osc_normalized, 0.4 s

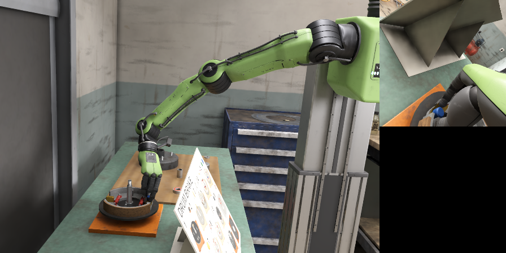R 53 -659 902, 8 -13 -99, 96 26 4, 11, tips 15 28 125, 16 65 126, 6 44 70, -10 41 61. Base. Camera 1126 -637 1380, -97 8 -22, 7 100 6

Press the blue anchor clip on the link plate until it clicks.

[-0.007, -0.002, 0.053, -0.003, -0.001, 0.084, 0.94, 0.001, 0.029, -0.006, 0.008, -0.037, -0.006, 0.000, 0.001, 0.020, 0.000, -0.001, 0.018, 0.000, 0.000, 0.000]
